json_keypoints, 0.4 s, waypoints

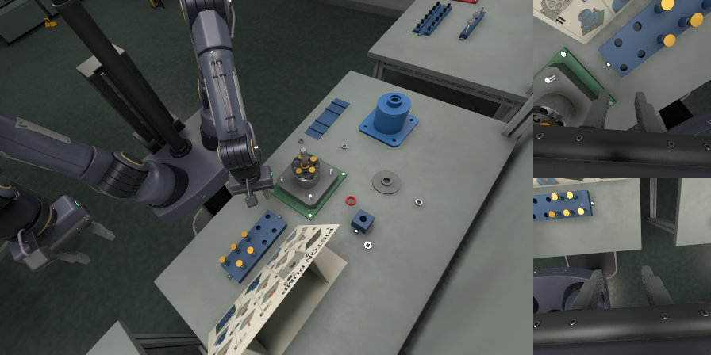R 302 -320 1202, 0 0 -100, 0 -100 0, 50. L 387 15 977, 0 0 -100, -69 -73 0, 33. Base. Camera 733 -143 1649, -46 28 -84, 74 65 -19
{"right": {"points": [301.8, -320.3, 1322.3, 301.9, -285.2, 1202.3, 301.9, -355.3, 1202.3]}, "left": {"points": [387.3, 14.7, 1096.8, 368.9, -4.4, 976.8, 405.2, 34.2, 976.8]}, "base": [0.0, 0.0, 0.000]}

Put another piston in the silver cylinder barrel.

{"right": {"points": [301.8, -320.7, 1322.1, 301.8, -285.6, 1202.1, 301.9, -355.8, 1202.1]}, "left": {"points": [387.4, -90.5, 1035.7, 370.4, -110.7, 915.6, 404.6, -70.1, 915.7]}, "base": [0.0, -0.1, 0.000]}
